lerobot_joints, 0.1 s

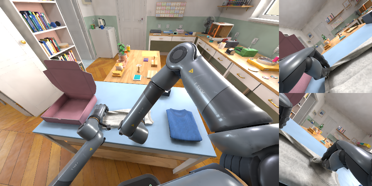R joints 104 29 -124 119 -151 92 -33, 498 -91 41, 50 -12 -85, 83 -20 52, 0, tips 15 41 123, 24 54 125, 6 55 125, -13 53 121. L joints 2 32 -37 113 -21 -39 55, 571 110 34, 50 -12 -86, -84 17 -51, 0, tips 17 -38 123, 24 -53 125, 6 -52 124, -13 -54 122. Torso joints 579. Base. Head -14 43. Camera 131 -20 579, 71 -18 -68, -25 -97 0
{"right_j1.pos": 104.1, "right_j2.pos": 28.7, "right_j3.pos": -123.5, "right_j4.pos": 119.0, "right_j5.pos": -150.8, "right_j6.pos": 91.9, "right_j7.pos": -33.4, "right_grip.pos": 0, "right_thumb_x.pos": 15.4, "right_thumb_y.pos": 40.7, "right_thumb_z.pos": 123.4, "right_index_x.pos": 24.1, "right_index_y.pos": 53.8, "right_index_z.pos": 124.5, "right_middle_x.pos": 5.6, "right_middle_y.pos": 54.6, "right_middle_z.pos": 124.7, "right_ring_x.pos": -13.1, "right_ring_y.pos": 52.8, "right_ring_z.pos": 121.0, "left_j1.pos": 2.4, "left_j2.pos": 32.2, "left_j3.pos": -37.2, "left_j4.pos": 112.6, "left_j5.pos": -21.4, "left_j6.pos": -39.5, "left_j7.pos": 54.5, "left_grip.pos": 0, "left_thumb_x.pos": 16.7, "left_thumb_y.pos": -38.1, "left_thumb_z.pos": 123.1, "left_index_x.pos": 24.0, "left_index_y.pos": -53.2, "left_index_z.pos": 125.2, "left_middle_x.pos": 5.6, "left_middle_y.pos": -52.0, "left_middle_z.pos": 124.5, "left_ring_x.pos": -13.2, "left_ring_y.pos": -54.1, "left_ring_z.pos": 121.6, "t1.pos": 578.9, "forward.pos": 0.0, "left.pos": 0.0, "turn_left.pos": 0.0, "pan.pos": -14.3, "tilt.pos": 43.0}

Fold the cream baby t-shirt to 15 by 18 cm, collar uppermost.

{"right_j1.pos": 106.1, "right_j2.pos": 32.6, "right_j3.pos": -122.2, "right_j4.pos": 120.3, "right_j5.pos": -147.1, "right_j6.pos": 85.6, "right_j7.pos": -36.5, "right_grip.pos": 23, "right_thumb_x.pos": 17.4, "right_thumb_y.pos": 26.7, "right_thumb_z.pos": 123.4, "right_index_x.pos": 24.9, "right_index_y.pos": 66.5, "right_index_z.pos": 124.9, "right_middle_x.pos": 5.6, "right_middle_y.pos": 67.6, "right_middle_z.pos": 124.7, "right_ring_x.pos": -14.1, "right_ring_y.pos": 61.8, "right_ring_z.pos": 120.0, "left_j1.pos": 6.7, "left_j2.pos": 36.1, "left_j3.pos": -39.3, "left_j4.pos": 115.5, "left_j5.pos": -11.9, "left_j6.pos": -46.9, "left_j7.pos": 52.1, "left_grip.pos": 23, "left_thumb_x.pos": 16.7, "left_thumb_y.pos": -27.1, "left_thumb_z.pos": 123.1, "left_index_x.pos": 26.0, "left_index_y.pos": -69.2, "left_index_z.pos": 125.2, "left_middle_x.pos": 5.6, "left_middle_y.pos": -67.0, "left_middle_z.pos": 124.5, "left_ring_x.pos": -13.7, "left_ring_y.pos": -65.8, "left_ring_z.pos": 121.2, "t1.pos": 577.6, "forward.pos": 0.0, "left.pos": 0.0, "turn_left.pos": 0.0, "pan.pos": -14.2, "tilt.pos": 42.9}
